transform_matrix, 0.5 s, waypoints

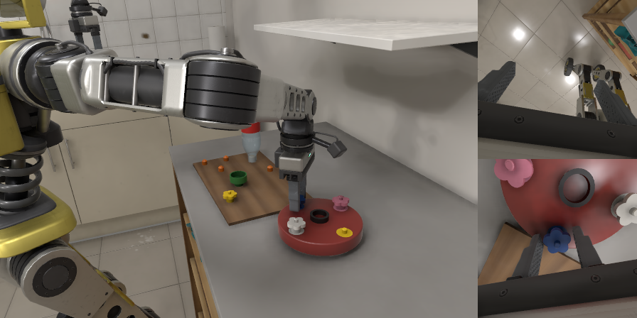R 371 -441 54, 0 0 -100, -94 -34 0, 42. L 374 402 322, 0 0 -100, 0 -100 0, 110. Base. Camera -189 -830 450, 65 65 -40, 68 -73 -7
right matrix: 0.344 -0.939 0.000 0.371 -0.939 -0.344 -0.004 -0.441 0.003 0.002 -1.000 0.054; gripper: 0.042
left matrix: 1.000 0.000 -0.001 0.374 0.000 -1.000 -0.001 0.402 -0.001 0.001 -1.000 0.322; gripper: 0.110
base: 0.000 0.000 0.000

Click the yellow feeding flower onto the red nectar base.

right matrix: 0.348 -0.937 0.000 0.371 -0.937 -0.348 0.003 -0.441 -0.003 -0.001 -1.000 0.058; gripper: 0.047
left matrix: 1.000 0.000 0.000 0.374 0.000 -1.000 -0.001 0.402 0.000 0.001 -1.000 0.323
